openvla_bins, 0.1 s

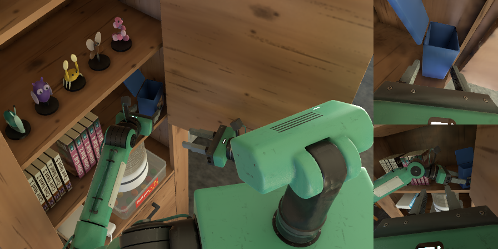R 10 40 1280, -90 -21 38, 40 -72 56, 40. L -133 -44 1467, 28 -41 87, 95 23 -20, 70. Camera 1178, -1 -62 -79

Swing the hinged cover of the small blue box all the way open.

128 128 128 128 128 128 93 126 135 119 128 126 126 161
